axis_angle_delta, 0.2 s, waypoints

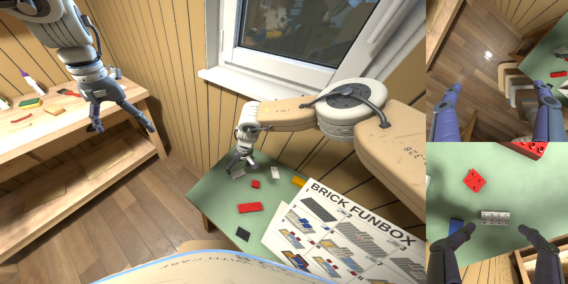R 440 -117 58, 0 0 -100, -41 91 0, 77, tips 0 -47 146, 0 47 147. L 400 254 344, 0 0 -100, 0 -100 0, 126, tips 0 75 146, 0 -74 147. Base. Head 0 48. Camera 98 1 622, 67 0 -75, 0 -100 0

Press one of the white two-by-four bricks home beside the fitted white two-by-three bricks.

right position: 0.0 0.0 0.0; index: 0.0 0.0 0.0
left position: 0.0 0.0 0.0
base: 0.0 0.0 0.0
head: 0.0 0.2
